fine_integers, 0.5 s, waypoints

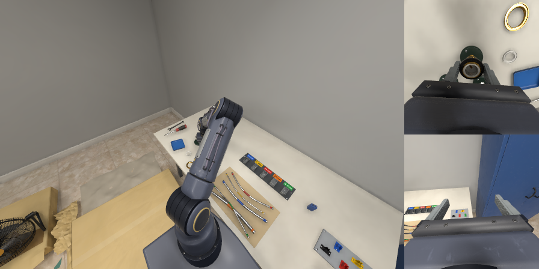R 247 -391 568, 93 -3 -37, 0 -100 9, 110. L 383 550 69, 0 0 -100, -80 60 0, 54. Base. Head 55 45. Camera 18 67 798, 41 58 -71, 82 -58 0
24702,-39076,56766,25420,722,17203,11000,38295,55016,6949,14062,-28068,-21,5391,0,0,0,9565,7862

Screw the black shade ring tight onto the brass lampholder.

24693,-39040,56771,25417,716,17214,11000,38285,54999,6939,-3933,-31143,-21,4781,11,0,-8,9424,7826
